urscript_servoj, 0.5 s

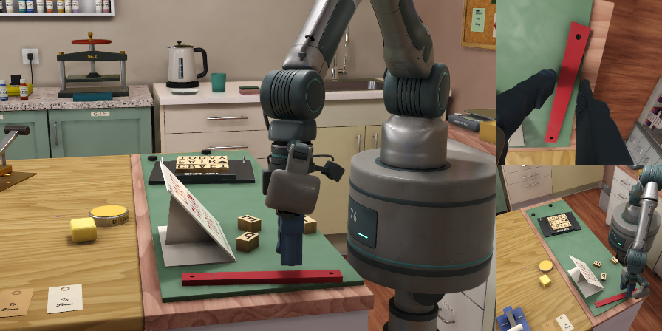R joints -41 41 92 5 42 51, 493 418 56, 3 10 -99, 24 97 11, 35. Torso joints 221. Base. Camera 817 1267 429, -28 -93 -24, -96 29 0
servoj([-0.7118, 0.7071, 1.6090, 0.0874, 0.7304, 0.8886])
rq_move(157)
set_torso([0.221])
set_base([0.000, 0.000, 0.0000])

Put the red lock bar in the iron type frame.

servoj([-0.7089, 0.7147, 1.6016, 0.1028, 0.7308, 0.8711])
